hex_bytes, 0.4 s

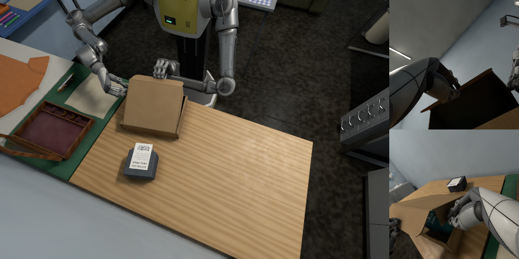R -319 704 545, 82 57 -3, -3 0 -100, 0, tips 17 44 134, 25 55 135, 7 54 135, -11 55 132. L -175 667 593, -20 -9 -98, -2 100 -8, 0, tips 17 -41 134, 25 -57 135, 6 -57 135, -11 -57 132. Base. Camera 812, 1 90 43, 100 -1 0

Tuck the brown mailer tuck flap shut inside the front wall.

7BC94769C83D7B57C7FFF800800800800800800800800800800800800800800800800800800FFF800800800800800800800800800800800800800800800
